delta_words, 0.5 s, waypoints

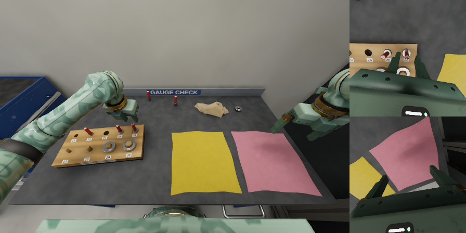R 431 366 227, 1 100 -1, 97 -1 -25, 110. L -196 405 325, 2 98 20, 99 0 -10, 38. Base. Head 0 50. Camera 1346, 0 77 64, 100 0 0

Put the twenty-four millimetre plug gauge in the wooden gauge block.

R right 0 ccw 1 L right 49 up 1 away 38 tipaway 5 cw 3 open 4 B500500500 E500500
